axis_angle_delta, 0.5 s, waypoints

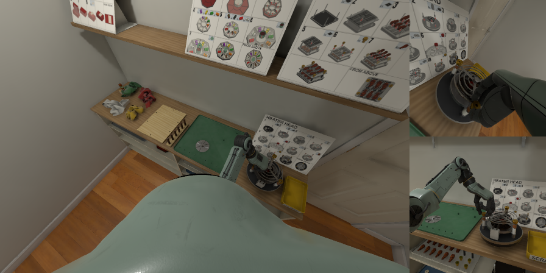R 389 -344 1013, 0 0 -100, -46 -89 0, 18, tips 20 36 149, 31 74 150, 8 72 150, -14 49 78. Base. Camera 102 -8 1807, 56 -5 -83, -10 -100 0

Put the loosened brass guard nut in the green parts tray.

position: 0.0 0.0 0.0; rotation: 0.00 -0.01 1.00 39.8; gripper: 0.1; thumb: 0.0 1.4 -0.4; index: -0.1 -0.6 -0.2; middle: -0.1 -0.7 -0.3; ring: 0.0 0.1 -0.6
base: 0.0 0.0 0.0
